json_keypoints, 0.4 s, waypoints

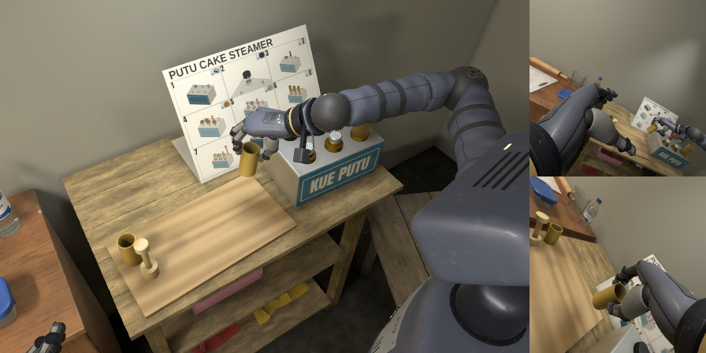R 544 -208 192, 31 1 -95, 90 32 30, 35, tips 15 21 124, 23 70 125, 6 72 125, -10 41 57, -21 41 52. L 350 292 401, 22 -92 -32, -97 -18 -15, 96, tips 15 12 123, 21 -106 124, 4 -106 125, -13 -107 122, -28 -104 102. Camera 133 315 859, 38 -54 -75, -80 -59 2
{"right": {"points": [506.2, -208.9, 305.6, 519.3, -216.7, 183.4, 568.7, -198.9, 199.9], "thumb": [15.1, 20.7, 124.2], "index": [23.5, 70.0, 125.1], "middle": [6.4, 71.6, 124.8], "ring": [-10.1, 41.2, 57.0], "little": [-21.4, 41.1, 51.7]}, "left": {"points": [322.8, 402.4, 439.1, 293.3, 281.4, 391.7, 405.9, 302.4, 409.7], "thumb": [15.0, 12.0, 123.1], "index": [21.1, -105.7, 124.2], "middle": [4.0, -106.2, 125.3], "ring": [-12.6, -106.9, 121.5], "little": [-28.2, -104.4, 102.2]}}

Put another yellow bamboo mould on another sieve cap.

{"right": {"points": [462.8, -286.5, 348.0, 478.9, -295.7, 227.8, 516.8, -289.0, 239.1], "thumb": [15.8, 31.0, 122.2], "index": [22.7, 65.2, 124.3], "middle": [6.3, 65.6, 123.1], "ring": [-10.3, 43.4, 55.7], "little": [-21.3, 41.8, 51.0]}, "left": {"points": [322.5, 402.2, 439.2, 293.2, 281.2, 391.7, 405.8, 302.5, 409.7]}}
